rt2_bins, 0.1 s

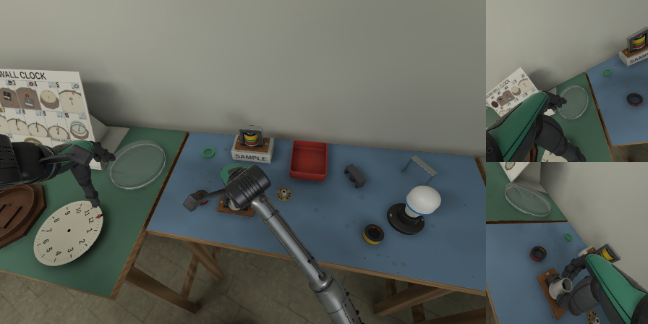R 464 -224 54, -1 2 -100, 98 22 0, 32, tips 15 23 125, 24 71 126, 6 70 125, -10 42 57, -22 40 52. L 470 51 191, 0 1 -100, -100 0 0, 96, tips 15 12 123, 21 -106 124, 4 -106 125, -13 -107 122, -28 -104 102. Base. Camera 136 -278 617, 61 3 -79, -8 -99 -10

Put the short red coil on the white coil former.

0 128 128 128 128 128 128 165 128 128 128 128 126 128 129 127 128 128 128 127 128 128 128 128 128 128 128 128 128 0 128 128 128 128 128 128 128 128 128 128 128 128 128 128 128 128 128 128
